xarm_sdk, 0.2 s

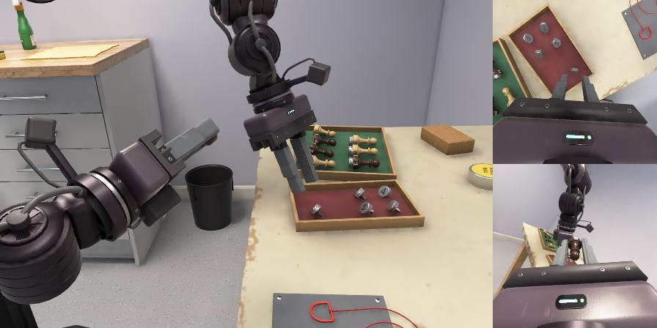R 451 243 185, -14 98 16, 76 0 66, 26. L 465 419 63, 40 7 -91, 12 -99 -3, 29. Camera 803 -10 350, -67 61 -43, 69 72 -5
right.set_servo_cartesian([450.6, 243.1, 184.9, 76.4, -47.6, -161.6])
right.set_gripper_position(198)
left.set_servo_cartesian([464.5, 418.7, 62.8, -178.4, -23.8, 6.2])
left.set_gripper_position(221)

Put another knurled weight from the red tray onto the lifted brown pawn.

right.set_servo_cartesian([451.3, 239.0, 184.5, 78.9, -33.2, -165.4])
right.set_gripper_position(0)
left.set_servo_cartesian([464.5, 418.5, 62.9, -178.4, -23.8, 6.2])
